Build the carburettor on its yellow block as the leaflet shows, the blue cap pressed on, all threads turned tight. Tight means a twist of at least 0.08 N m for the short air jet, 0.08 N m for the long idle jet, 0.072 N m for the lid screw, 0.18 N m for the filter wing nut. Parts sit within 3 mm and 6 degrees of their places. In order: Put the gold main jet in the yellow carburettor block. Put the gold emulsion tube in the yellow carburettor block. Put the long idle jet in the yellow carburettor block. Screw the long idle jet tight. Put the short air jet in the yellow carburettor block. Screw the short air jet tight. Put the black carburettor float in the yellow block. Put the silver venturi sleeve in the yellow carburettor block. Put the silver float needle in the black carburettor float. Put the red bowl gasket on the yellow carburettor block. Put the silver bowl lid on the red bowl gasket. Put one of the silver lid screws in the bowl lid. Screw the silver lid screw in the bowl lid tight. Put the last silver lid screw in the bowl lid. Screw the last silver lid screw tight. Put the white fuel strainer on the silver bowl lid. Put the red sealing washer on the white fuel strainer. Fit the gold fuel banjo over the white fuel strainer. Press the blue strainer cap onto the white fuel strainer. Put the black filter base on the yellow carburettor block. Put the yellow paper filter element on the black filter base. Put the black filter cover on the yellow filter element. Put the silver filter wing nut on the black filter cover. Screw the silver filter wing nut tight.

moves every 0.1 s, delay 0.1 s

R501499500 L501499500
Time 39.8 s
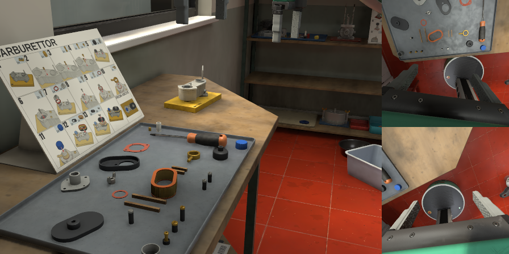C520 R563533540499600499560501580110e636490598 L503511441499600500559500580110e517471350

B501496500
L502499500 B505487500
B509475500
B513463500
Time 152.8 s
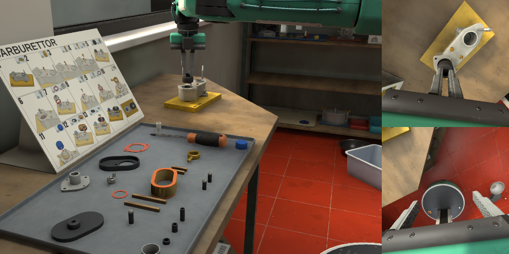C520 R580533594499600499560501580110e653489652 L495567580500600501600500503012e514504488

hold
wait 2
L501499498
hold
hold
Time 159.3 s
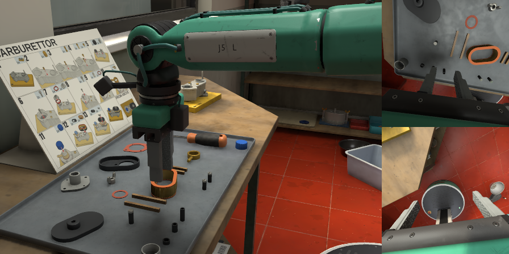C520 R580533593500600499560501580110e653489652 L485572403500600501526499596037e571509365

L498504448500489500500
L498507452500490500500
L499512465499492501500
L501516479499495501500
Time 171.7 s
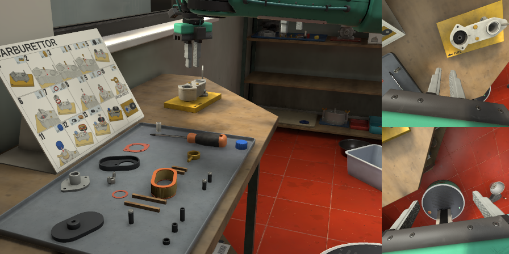C520 R580533594499600499560501580110e653489652 L498557555499600502580500560017e509499458

L492503447499487500500
L492504448499487500500
L492505447500486499500
L492505448500486499500e510501455
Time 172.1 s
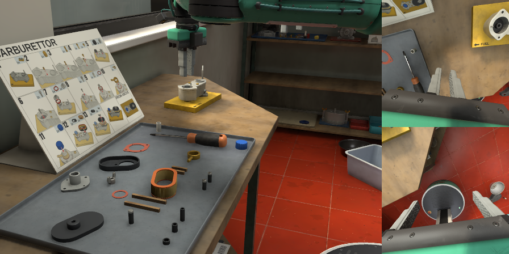C520 R580533594499600499560501580110e653489652 L494559532499600501566500575017e512501436

L492505448499487500500
L492505449499487500500
L492506449500487500500
L492505448500487500500
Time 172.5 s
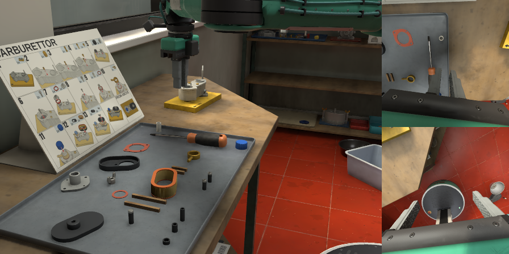C520 R580533594500600499560501580110e653489652 L490562509499600501549500587017e518502416

L493504448499486500500
L493505448499486500500
L493505449500487500500
L492505449500487500500
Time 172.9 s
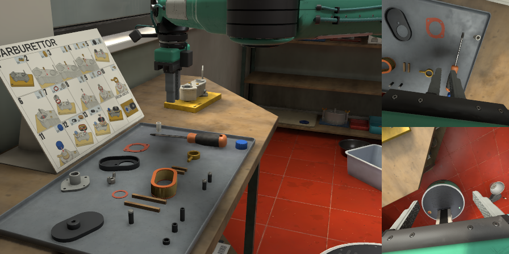C520 R580533593500600499560501580110e653489652 L486564486499600501530500596017e528505399

L492504449500487500500
L492505448500487500500
L493505449499486500500
L493504449499486500500
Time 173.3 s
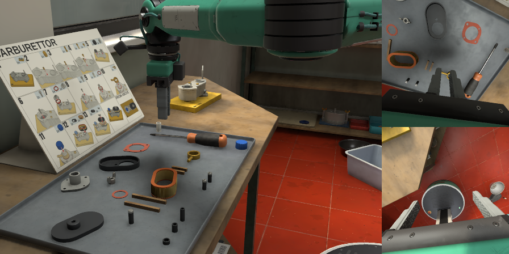C520 R580533593500600499560501580110e653489652 L482567466499600501512499599017e537506389

L492504449500487500500
L492505448500487500500
L493505448500487500500
L493505448499486500500
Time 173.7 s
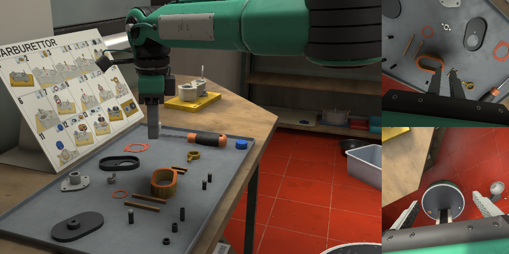C520 R580533593500600499560501580110e653489652 L477570440500600501489499599017e550506377

Re499500500 L492505449499486500500e516503489
L492505449500487500500e514504490
L493507451500487501500e512502492
L494511454499488500500e509501495
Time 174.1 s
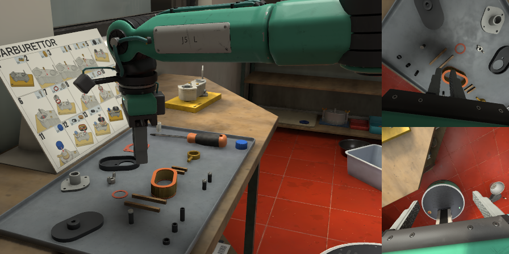C520 R580533593500600499560501580110e653489652 L473573417500600501469499595017e557507373

L496515467499491500500
L498517481500493501500
L499512492
L500505498
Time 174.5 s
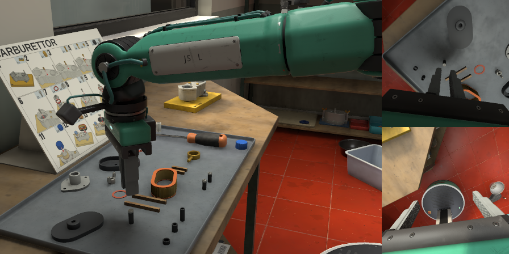C520 R580533593500600499560501580110e653489652 L472579405500600501457499590017e558507372

L501502501
hold
hold
hold
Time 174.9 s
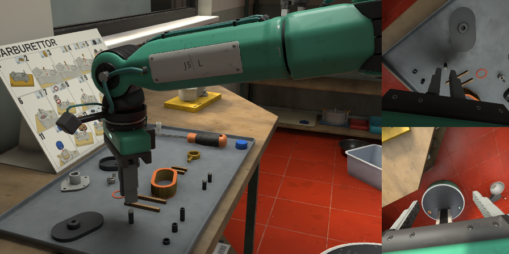C520 R580533593500600499560501580110e653489652 L471581404499600501456499590017e558507372

hold
hold
L502498501
L502498502
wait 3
L502507500
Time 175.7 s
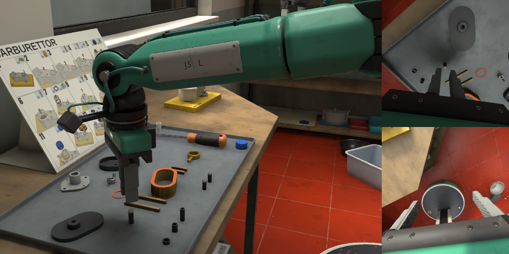C520 R580533593500600499560501580110e653489652 L471581405499600501456499590017e558507372

L502515500499500500500
L502515500
L501510500
L501505500
